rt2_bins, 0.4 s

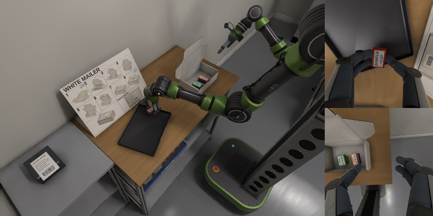R 492 -173 198, 37 2 -93, 3 -100 -1, 75, tips 0 -47 146, 12 46 147, -12 46 147. L 582 382 45, 0 8 -100, 100 -8 0, 25, tips 0 21 145, 12 -21 146, -12 -21 146. Base. Camera 92 851 929, 40 -46 -79, -75 -66 1

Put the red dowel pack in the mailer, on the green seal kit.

0 128 128 128 128 128 128 101 128 128 128 128 128 128 128 128 128 117 104 148 128 127 80 233 128 128 128 128 128 128 128 128 128 128 128 128
